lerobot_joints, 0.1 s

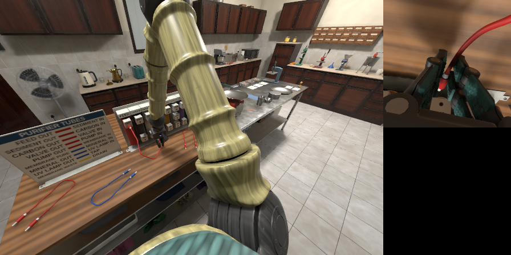R joints 143 15 -16 119 -29 -7 32, 651 -455 77, 23 -11 -97, 43 90 0, 13. Torso joints 656. Base. Head -54 36. Camera 102 -70 676, 48 -65 -59, -81 -59 0
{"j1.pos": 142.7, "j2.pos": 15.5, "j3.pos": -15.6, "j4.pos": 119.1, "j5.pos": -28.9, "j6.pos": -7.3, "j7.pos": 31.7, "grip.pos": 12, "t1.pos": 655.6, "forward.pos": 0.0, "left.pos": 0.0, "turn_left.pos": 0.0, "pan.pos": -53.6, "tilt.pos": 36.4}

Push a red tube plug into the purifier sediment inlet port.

{"j1.pos": 143.7, "j2.pos": 17.3, "j3.pos": -15.5, "j4.pos": 119.4, "j5.pos": -33.5, "j6.pos": -4.4, "j7.pos": 26.2, "grip.pos": 0, "t1.pos": 655.6, "forward.pos": -0.1, "left.pos": 0.0, "turn_left.pos": 0.0, "pan.pos": -53.6, "tilt.pos": 36.4}
